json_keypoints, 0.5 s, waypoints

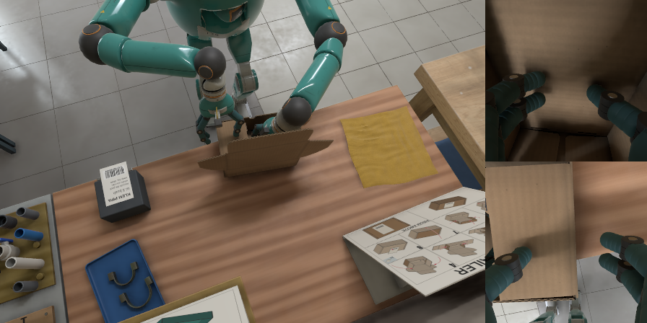R 614 -100 888, 30 -1 -96, -4 -100 -1, 66, tips 0 -43 145, 12 40 146, -12 40 147. L 639 11 802, -8 -33 -94, 100 -5 -7, 40, tips 0 29 145, 12 -28 146, -12 -28 147. Base. Camera 990 -130 1646, -35 9 -93, 22 98 1
{"right": {"points": [578.2, -99.3, 1002.7, 615.5, -57.0, 888.4, 611.7, -142.9, 887.7], "thumb": [0.0, -42.7, 145.3], "index": [11.5, 40.4, 146.4], "middle": [-11.5, 40.4, 146.6]}, "left": {"points": [648.9, 50.6, 914.9, 668.9, 9.8, 800.0, 609.4, 12.8, 804.0], "thumb": [0.0, 28.9, 145.1], "index": [11.5, -27.7, 146.5], "middle": [-11.5, -28.1, 146.8]}, "base": [0.0, 0.0, 0.000]}

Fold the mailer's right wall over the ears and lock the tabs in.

{"right": {"points": [586.6, -77.1, 995.0, 622.7, -51.1, 875.2, 615.7, -137.7, 886.3], "thumb": [0.0, -44.3, 145.5], "index": [11.5, 40.9, 146.4], "middle": [-11.5, 40.7, 146.6]}, "left": {"points": [650.2, 50.4, 900.0, 672.6, 9.7, 784.4, 606.3, 13.3, 789.5], "thumb": [0.0, 34.2, 147.1], "index": [11.5, -30.4, 147.7], "middle": [-11.5, -28.2, 146.9]}, "base": [-0.1, -0.1, 0.000]}
